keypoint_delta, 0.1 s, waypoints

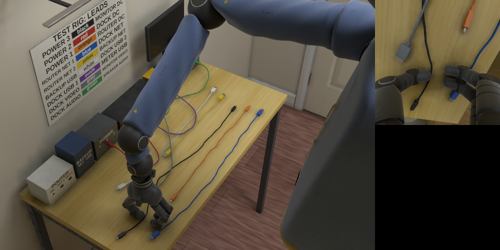R -121 1367 982, 5 100 -2, 94 -5 -34, 25, tips 0 -25 158, 15 23 160, -15 23 160. Base. Camera 1370, 0 69 72, 100 0 0

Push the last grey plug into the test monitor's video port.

R516500495502500497493501500t500500500i500500500m500501500 B500500500
